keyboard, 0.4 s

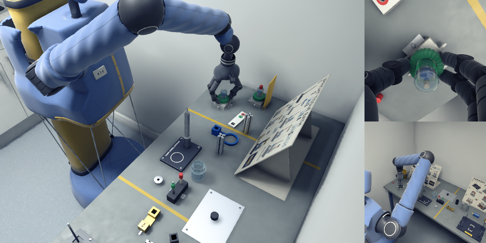R 179 850 1039, 0 100 1, -99 0 -16, 44, tips 0 -34 176, 15 32 178, -15 33 178. Base. Camera 899, -1 70 72, 100 1 0

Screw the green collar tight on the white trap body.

> s1 e43 x14
